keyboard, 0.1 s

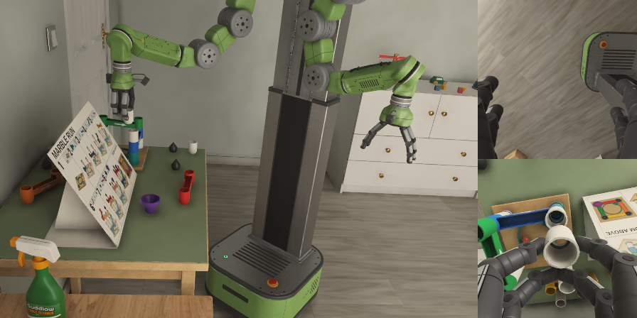R -357 486 1385, 0 100 0, -5 0 -100, 26, tips 18 -17 146, 18 25 147, -18 5 141, -18 -5 141. L 517 476 1220, 0 100 0, -80 0 61, 126, tips 18 74 147, 18 -74 147, -18 -74 147, -18 74 147. Base. Camera 688, 4 41 91, 100 -9 0

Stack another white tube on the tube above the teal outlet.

R> d2 f3 x15
